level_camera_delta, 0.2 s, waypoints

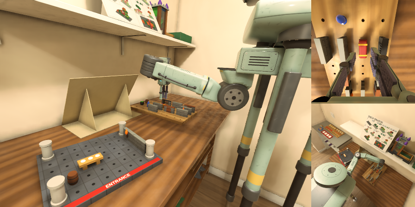R 67 253 1043, 0 100 0, 58 0 81, 36. Base. Camera 355, 2 28 96, 100 -6 0

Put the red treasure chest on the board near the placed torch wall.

R500503500500500500500 B500500500
